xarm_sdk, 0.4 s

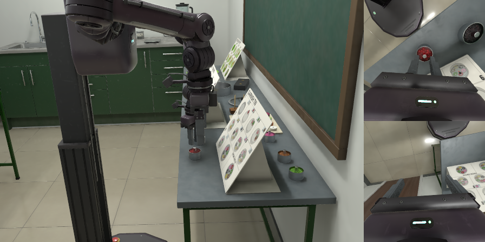R 358 -348 304, 2 -1 -100, 9 100 -1, 110. L 338 95 80, 0 0 -100, 63 78 0, 28. Base. Camera 329 -1264 684, -3 94 -35, 100 1 -4
right.set_servo_cartesian([358.2, -348.1, 304.4, -179.7, 0.9, 174.6])
right.set_gripper_position(850)
left.set_servo_cartesian([338.1, 95.4, 80.0, -179.9, -0.2, 140.9])
left.set_gripper_position(215)
base.move(0.0, 0.0, 0.0)

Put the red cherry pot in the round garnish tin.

right.set_servo_cartesian([358.4, -348.1, 304.2, -179.6, 0.9, 174.6])
left.set_servo_cartesian([338.1, 95.8, 48.5, -180.0, 0.3, 140.8])
